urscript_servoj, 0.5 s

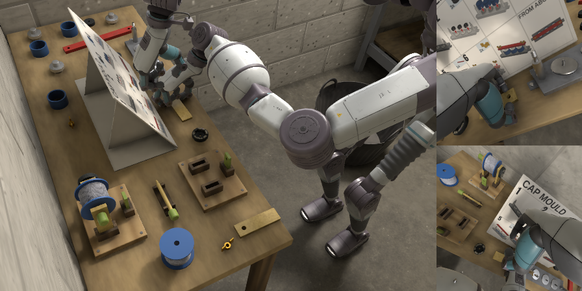R joints 115 52 -82 105 80 -88 53, 699 -219 197, -43 0 -90, 90 -1 -43, 15, tips 24 33 134, 26 83 135, 9 54 93. L joints 92 -6 -88 86 27 -94 93, 648 -327 -2, 0 -1 -100, -100 -8 0, 16, tips 25 -32 133, 26 -84 134, 9 -54 80. Torso joints 423. Base. Camera 996 577 933, -32 -56 -76, -89 46 3
servoj([1.9986, 0.9133, -1.4325, 1.8391, 1.3885, -1.5423, 0.9228]) # right
rq_move(222) # right
set_thumb([0.024, 0.033, 0.134]) # right
set_index([0.026, 0.083, 0.135]) # right
set_middle([0.009, 0.054, 0.093]) # right
servoj([1.6121, -0.0982, -1.5367, 1.4944, 0.4660, -1.6467, 1.6184]) # left
rq_move(220) # left
set_thumb([0.025, -0.032, 0.133]) # left
set_index([0.026, -0.084, 0.134]) # left
set_middle([0.009, -0.054, 0.080]) # left
set_torso([0.423])
set_base([0.000, 0.000, 0.0000])

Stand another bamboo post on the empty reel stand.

servoj([2.0026, 0.9117, -1.4309, 1.8394, 1.3897, -1.5460, 0.9241]) # right
rq_move(223) # right
set_thumb([0.024, 0.032, 0.134]) # right
servoj([1.6457, -0.0163, -1.5010, 1.6417, 0.4916, -1.6579, 1.6725]) # left
rq_move(252) # left
set_thumb([0.025, -0.037, 0.131]) # left
set_index([0.027, -0.078, 0.132]) # left
set_middle([0.009, -0.055, 0.079]) # left
set_torso([0.422])
set_base([0.000, 0.000, 0.0001])
